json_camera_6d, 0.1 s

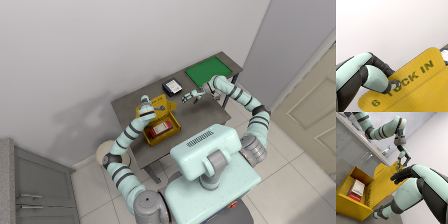R 130 -62 994, -42 57 70, -88 -6 -48, 70, tips 13 -2 105, 18 81 106, 3 81 105. L -111 -57 964, 13 12 98, 47 87 -17, 0, tips 13 -33 104, 17 -43 105, 3 -42 105. Base. Camera 1852, -7 -52 -85
{"right": {"position": [0.130, -0.062, 0.994], "rotation": [0.235, 0.818, -0.525, -0.876, -0.057, -0.480], "gripper": 0.070, "thumb": [0.013, -0.002, 0.105], "index": [0.018, 0.081, 0.106], "middle": [0.003, 0.081, 0.105]}, "left": {"position": [-0.111, -0.057, 0.964], "rotation": [0.873, -0.485, -0.054, 0.470, 0.866, -0.172], "gripper": 0.000, "thumb": [0.013, -0.033, 0.104], "index": [0.017, -0.043, 0.105], "middle": [0.003, -0.042, 0.105]}, "base": [0.000, 0.000, 0.000]}

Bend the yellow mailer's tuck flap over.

{"right": {"position": [0.130, -0.062, 0.994], "rotation": [0.235, 0.818, -0.525, -0.876, -0.056, -0.480], "gripper": 0.070, "thumb": [0.013, -0.002, 0.105], "index": [0.018, 0.081, 0.106], "middle": [0.004, 0.081, 0.105]}, "left": {"position": [-0.107, -0.052, 0.962], "rotation": [0.894, -0.445, -0.059, 0.446, 0.895, 0.001], "gripper": 0.000, "thumb": [0.016, -0.057, 0.092], "index": [0.016, -0.025, 0.096], "middle": [0.004, -0.035, 0.100]}, "base": [0.000, 0.000, 0.000]}
